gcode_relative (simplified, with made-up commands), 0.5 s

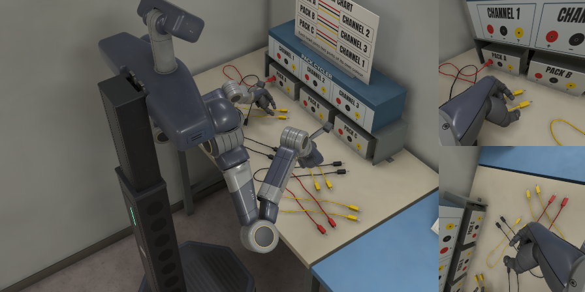R 420 -212 1033, 52 74 -43, 19 -60 -78, 13, tips 15 27 124, 15 66 125, 6 44 75, -10 40 66, -22 39 60. L 524 151 901, 40 -43 -81, -73 -68 0, 13, tips 15 -27 124, 15 -67 126, 7 -43 74, -10 -40 66, -21 -39 60. Base. Camera -449 -1173 2266, 34 64 -69, 85 -53 -6

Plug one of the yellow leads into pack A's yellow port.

T1 G91 G1 X0.0 Y0.0 Z0.0 A0.0 B0.0 C0.0 S13.4
T2 G91 G1 X16.1 Y-10.3 Z-12.9 A-0.1 B-0.2 C1.8 S13.3
